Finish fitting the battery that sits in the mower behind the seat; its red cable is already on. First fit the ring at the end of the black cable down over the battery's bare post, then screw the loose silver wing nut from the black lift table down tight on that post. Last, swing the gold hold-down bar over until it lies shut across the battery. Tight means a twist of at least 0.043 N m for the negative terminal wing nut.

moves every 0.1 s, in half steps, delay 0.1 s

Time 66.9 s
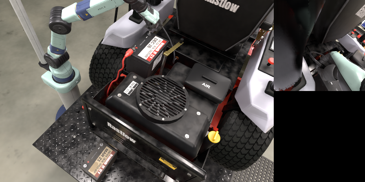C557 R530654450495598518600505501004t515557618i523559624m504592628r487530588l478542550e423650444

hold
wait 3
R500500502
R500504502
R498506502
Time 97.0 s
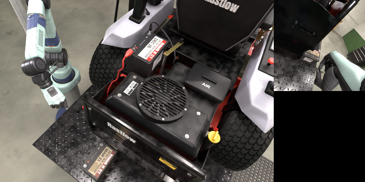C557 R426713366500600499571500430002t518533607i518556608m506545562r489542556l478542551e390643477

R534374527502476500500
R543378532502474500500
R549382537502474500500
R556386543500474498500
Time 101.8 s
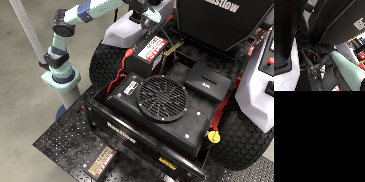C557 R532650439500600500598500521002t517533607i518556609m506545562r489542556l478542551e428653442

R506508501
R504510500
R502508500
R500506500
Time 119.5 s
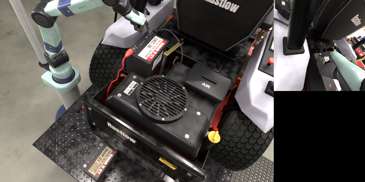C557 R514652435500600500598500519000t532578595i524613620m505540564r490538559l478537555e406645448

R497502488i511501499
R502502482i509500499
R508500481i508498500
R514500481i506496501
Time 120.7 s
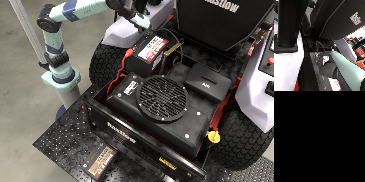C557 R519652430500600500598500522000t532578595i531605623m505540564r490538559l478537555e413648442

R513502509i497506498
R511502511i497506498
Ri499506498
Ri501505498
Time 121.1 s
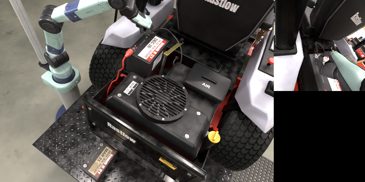C557 R521652432500600500598500521000t532578595i526609622m505540564r490538559l478537555e414648442

hold
hold
Ri502502499
Ri503501499
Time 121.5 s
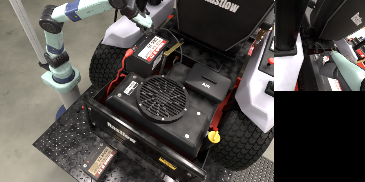C557 R521652432500600500598500521000t532578595i527612621m505540564r490538559l478537555e414648442

R502490500500502500500
R504476498502506500500i503500500
R512464499508514501500
R520462502514524501500i501499501
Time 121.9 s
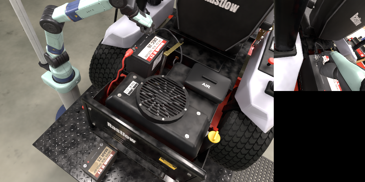C557 R521650432500600500598500519000t532578595i530612620m505540564r490538559l478537555e417649442

R528466507518532502500i499498501
R529470511520536502500
R531478515520538502500
R530488519518540500500
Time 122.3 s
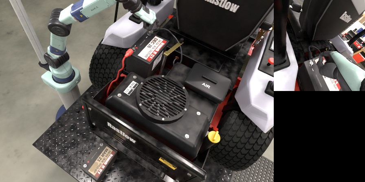C557 R526644433500599511600500500000t532578595i529610621m505540564r490538559l478537555e426652442

R532496523518540500500
R532502525518540500500
R532504527518540500500
R532506527516540497500
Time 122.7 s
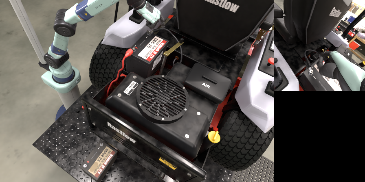C557 R532643438504597522597502476000t532578595i529610621m505540564r490538559l478537555e429653445

R532506527516540497500
R532506527518538498500
R532506527518538500500
R531506529518540500500
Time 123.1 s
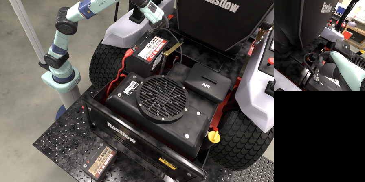C557 R537644443511595530589504454000t532578595i529610621m505540564r490538559l478537555e431653448

R528504527516536499500
R524504522514532499500
R517504516508522499500
R509502509504512500500
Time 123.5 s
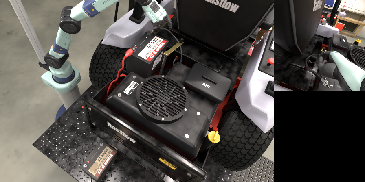C557 R543644447519591536577509436000t532578595i529610621m505540564r490538559l478537555e434654451

hold
hold
R500500500
hold
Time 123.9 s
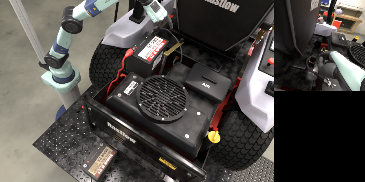C557 R543645448520591536575510434000t532578595i529610621m505540564r490538559l478537555e435654452

Rt500498502i499499500
Rt499484516i495499501m500501501
Rt494457530i491498502m500501505r500500502l500501501
Rt489431528i491497502m501502507r500501504l501501503
Rt486428514i492496502m501501506r500502506
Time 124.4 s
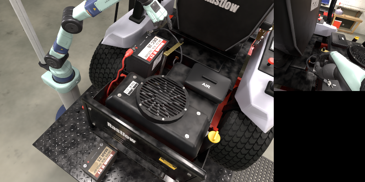C557 R543645448520591536575510434019t528540623i521609623m506541568r490538561l478538556e435654452

Rt488449501i495497501m501502505l501501504
Rt493473495m500502504r500501503
Rt496490497
hold
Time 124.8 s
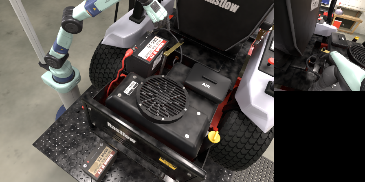C557 R543645448520591536575510434070t516489623i516606624m506543574r490540566l479539559e435654452

Rt499514501i499488502
R500504500t500516501
R500506500t500514501i499487501
R500508500t500510500i500489500
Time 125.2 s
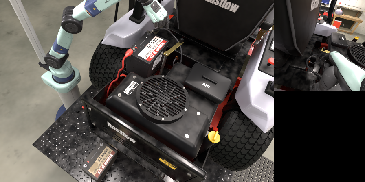C557 R543645448520591536575510434050t515503625i515593626m506544574r490540566l479539560e434654452

R500508500t500513500i500490500
R500510500t500512500i500490500
R500512500t500510500i500490500
R500514500t500509500i500489500
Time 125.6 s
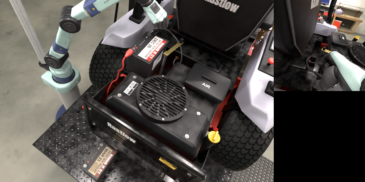C557 R543647448520591536575510434030t515516625i515580626m506544574r490540566l479539560e432653451

R500512500t500508500i500488500
R500512500t500509500i500487500
R500512500t500505500i500493500
R500514500t500504500i500495500
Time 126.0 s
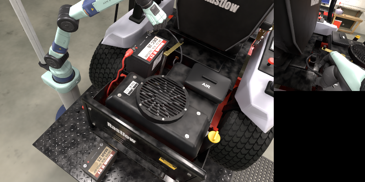C557 R543649448520591536575510434014t515526625i515566626m506544574r490540566l479539560e430652451

R500512500t500502499i500495499
R500512500t501510498i502488497m500500498r500501499l500501499
R500510500t500502500i500499500m499500500r500501500l500501500
R500512500m500500501r500500501
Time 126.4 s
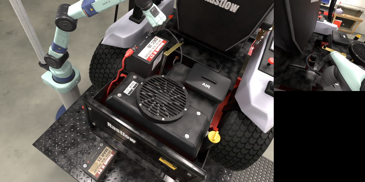C557 R543651448520591536575510434003t516532624i516558624m506544573r490540565l478539559e428651451

R500510500i499506501m500500501l500500501
R500512500
R500510500
R500510500
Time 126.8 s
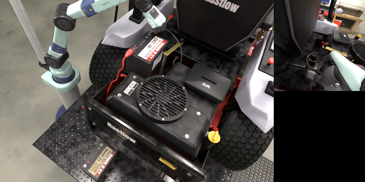C557 R543653448520591536575510434009t515530625i515563625m506544575r490540566l478539560e427651451

R500508500
R500506500
R500506500
R500506500
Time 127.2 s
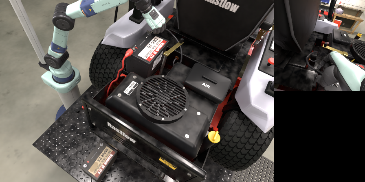C557 R543654448520591536575510434009t515530625i515563625m506544575r490540566l478539560e426650451

R500506500
hold
hold
hold
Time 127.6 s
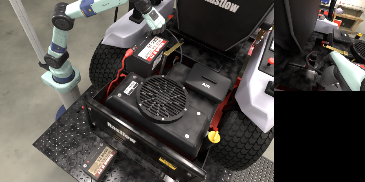C557 R543655448520591536575510434009t515530625i515563625m506544575r490540566l478539560e425650452

hold
Rt500506500i500496500
hold
Rt500506500i500496500
Rt500505500i501495500
Rt500502499i500498499
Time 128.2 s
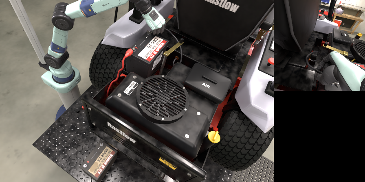C557 R543655448520591536575510434002t515535625i515560626m506544574r490540566l478539560e425650452

Rt500506498i501494498m500500498r500500498l501500499
R500502500t500509497i501492497m500500497r500500497l501500497
Rm500500497
Rm500500497r500500497l501500497
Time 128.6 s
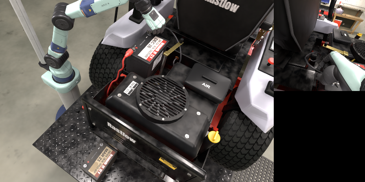C557 R543655448520591536575510434001t515536624i516559625m506544572r490540564l479539558e425650452

Rm500500497r500500497l501500498
Rm500500497l501500498
Rm500500497r500500497l500500498
hold
Rm500500497r500501497l500500498
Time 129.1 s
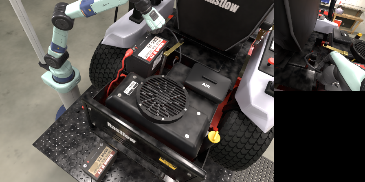C557 R543655448520591536575510434001t515536624i516559625m506544567r490540559l479540554e425650452

hold
Rm500500497r500501498l500501498
hold
Rm500500497r500501498
hold
R500498500505500494500m500501499r500501499l500501499
R498496498507500491500
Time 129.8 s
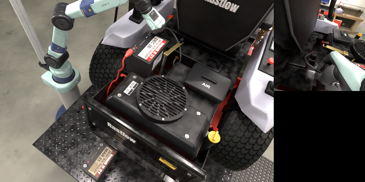C557 R543655448520591536575510434001t515536624i516559625m507544563r490541556l478541552e425650451

R496496498511500487500r499502499
R496494498511500485500
R496494498511500485500
R498494498509500487500
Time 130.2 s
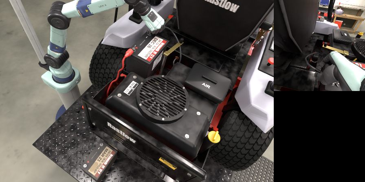C557 R543654448527587542575508435001t515536624i516559625m507545563r490543556l478542551e419648451

R498496500
hold
R498498500500500498500
R500500500
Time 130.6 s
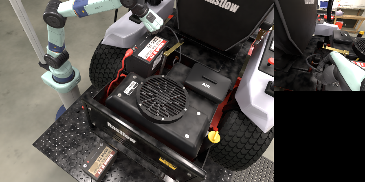C557 R543654448531584545576507435001t515536624i516559625m507545563r490543556l478542551e416647451

hold
R500500500
R498498500502500496500
R498498500505500494500
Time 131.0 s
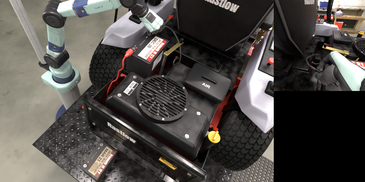C557 R543654448531584544576506435001t515536624i516559625m507545563r490543556l478542551e416647452

hold
R500498498
hold
R500498500
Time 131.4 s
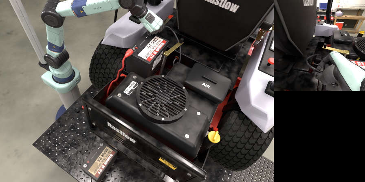C557 R543654448533582546576506435001t515536624i516559625m507545563r490543556l478542551e415647452

hold
Rt501508497r500499502
hold
hold
Ri501492498r500500502
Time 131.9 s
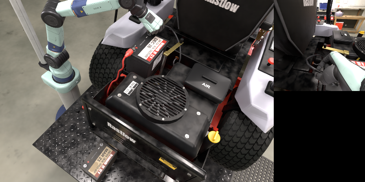C557 R543654448533582546576506435001t515536624i516559625m507545563r490542558l478542551e415646452

hold
Rr500500502
Rr500500502
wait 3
Rr500500502
hold
hold
Rr500500502
hold
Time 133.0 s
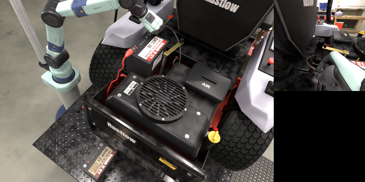C557 R543653448533582546576506435001t515536624i516559625m507545563r490542563l478542551e415646452

Rr500500502
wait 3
Rr500499502
R500498500
hold
Rr500499501
Rr500499501
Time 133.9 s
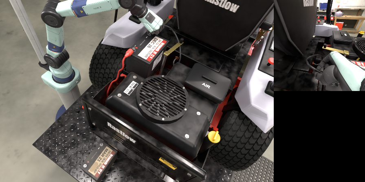C557 R543653448533582546576506435001t515536624i516559625m506545563r490540566l478541551e415647452

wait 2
Rm499500503r500500497
hold
Rr500500497
Rm500500503r500499498
Rm500500503r500499498
Rm500500503r500499498
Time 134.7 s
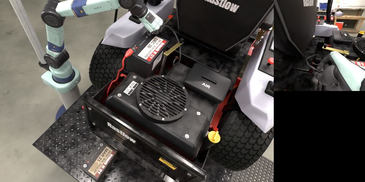C557 R543653448533582546576506435001t515536624i516559625m506545567r490540563l478541551e415647452

Rm500500503r500499498
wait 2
Rm500499501r500499498
Rm500500502
Rm500500502
Rm500500502
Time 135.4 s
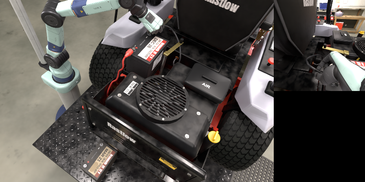C557 R543653448533582546576506435001t515536624i516559625m506544572r490538559l478541551e415647452

Rm500499502
hold
Rm500499502
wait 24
R500498500498500504500t500506498i501493498m500501499r500503506l501498508
R502498500493500509500t501513496i502486495m500500497r500503504l501498506
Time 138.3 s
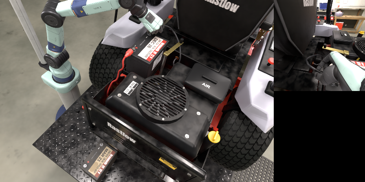C557 R543653448533583546576506435000t515536624i516559625m506543575r490538560l478541553e415647452

R502500502491500513500t502520493i504480492r500502500l501500502
R502500502491500513500m500500497l500500498
Rm500500497l500500498
Rt501520492m500500497r500500497l500500498
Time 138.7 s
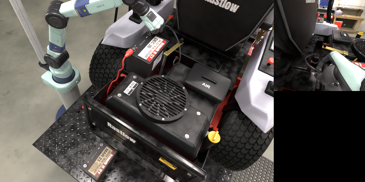C557 R543654448527587541575508434000t517536624i519558625m506543571r491540561l479540555e420648451

Rm500500497l500501498
R502498500
Ri500481492m500500497r499501498l500501498
hold
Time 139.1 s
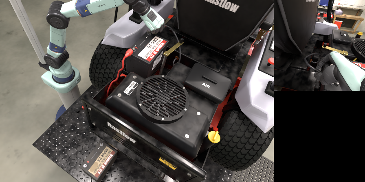C557 R543653448527587541575508434000t517536624i518558625m506543568r490540558l478541552e420648451

Rm500500497
Rm500500497r500501499l500501499
hold
R498498500501498494500
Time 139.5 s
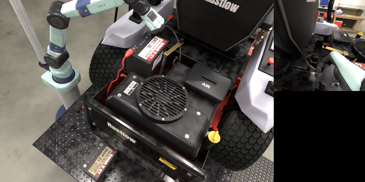C557 R543653448527587541575508434000t516536624i516557625m506544564r490542557l478542551e420648451

R498500500501498488500m500501499r500502499
R496500500502500482500
R498502500504500482500
R496500500505500484500
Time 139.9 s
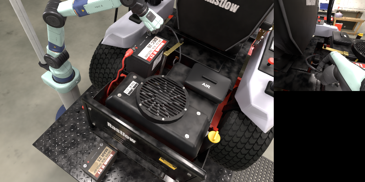C557 R543653448534584542576502435000t516536624i516558625m506544563r490543556l478542551e414646452

R498502500505500488500
R498500500
R500500500502500496500
hold
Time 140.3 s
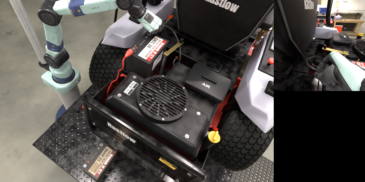C557 R543654448538581544576500435000t516536624i516558625m506544563r490543556l478542551e411645453

hold
hold
Rm499500504
hold
Rm500500504
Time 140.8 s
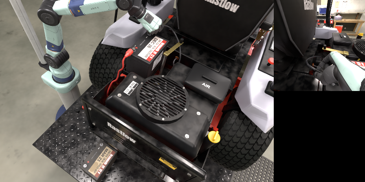C557 R543653448538581544576500435000t516536624i516558625m506544566r490543556l478542551e411645453

Rm500500504
hold
Rm500499503
Rm500499502
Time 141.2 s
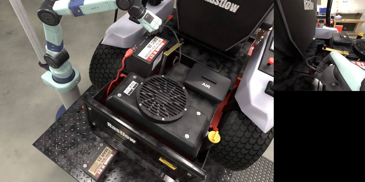C557 R543654448538581544576500435000t516536624i516558625m506543571r490543556l478542551e411645453

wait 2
Rm500497504
hold
Rm500498504
Rm500498504
Rm500498504
Rm500498504
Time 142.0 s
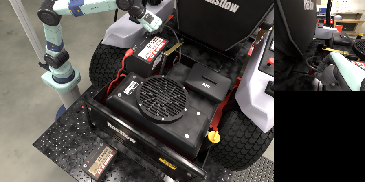C557 R543654448538581544576500435000t516536624i516558625m506539578r490543556l478542551e411645453

hold
Rm500498504
Rm500498504
Rm500498504
Rm500499505
Rm500499505
Rm500499505
Rm500499505
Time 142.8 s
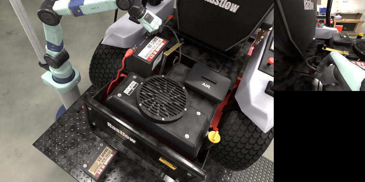C557 R543653448538581544576500435000t516536624i516558625m506534589r490543556l478542551e411645453

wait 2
Rm500500505
Rm499501506
Rm499501506
Rm499502507
Rm500503507
Rm500503508
R500500500500504500500
R500500502500506500500
R500500502500506500500
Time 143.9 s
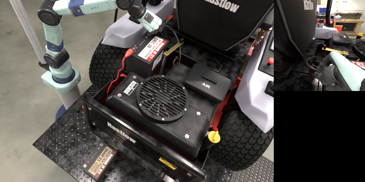C557 R543653448539581543575500433000t516536624i516558625m505534593r490543556l478542551e411645453

hold
R500502502500502498500
hold
Rm501500504
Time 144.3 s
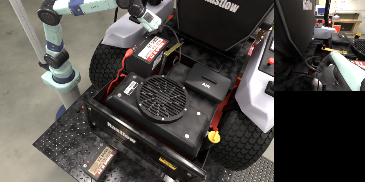C557 R543653448540581543573500432000t516536624i516558625m505534593r490543556l478542551e411645454

Rm501500505
hold
R500502502502504500500
R500502502502508500500m500501506
Rm500502506
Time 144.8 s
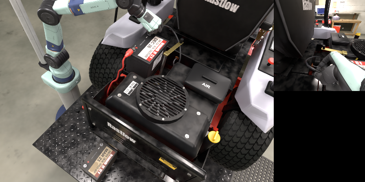C557 R543653448540581542572500431000t517536624i516557625m506533594r490543556l478542551e411645454

hold
R500502502500502498500
hold
hold
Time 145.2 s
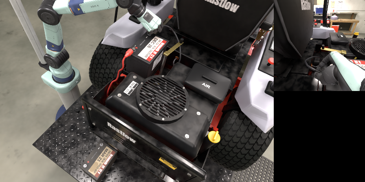C557 R543653448541581541571500430000t517536624i516557625m506534594r490543556l478542551e410645454

hold
hold
hold
hold
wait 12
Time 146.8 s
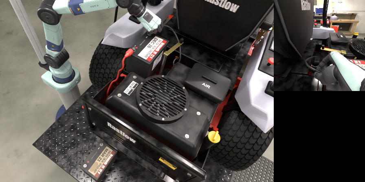C557 R543653448541581541571500430000t517536624i516557625m506534594r490543556l478542551e410645454

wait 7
R500502504500492502500
R497502506500484502500
R495502510500474502500
R491502511500466500500
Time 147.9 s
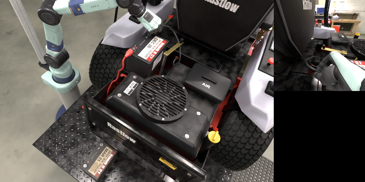C557 R543653448537582543575500434000t517536624i516557625m506533594r490543556l478542551e411645453

R491502513500460500500
R489502513502456500500
R487502513502454500500e511508465
R485500513502454498500e514510461
